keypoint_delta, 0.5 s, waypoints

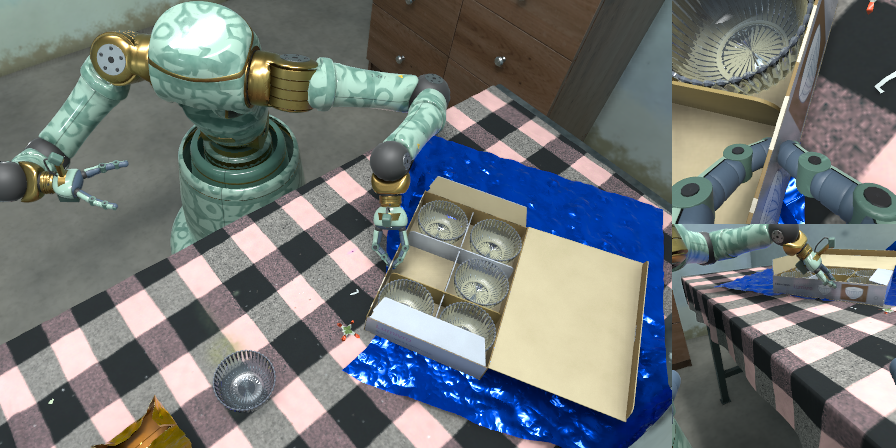R -333 679 585, 100 7 7, 7 -4 -100, 83, tips 0 -50 96, 0 49 97. L 131 756 496, 6 72 -69, -95 24 17, 0, tips 0 2 95, 0 -6 97. Camera 796, 4 80 60, 100 -5 0

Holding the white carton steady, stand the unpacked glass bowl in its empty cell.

R500500500500500500500500500 L481499512495502502503500500t500492495i500521488
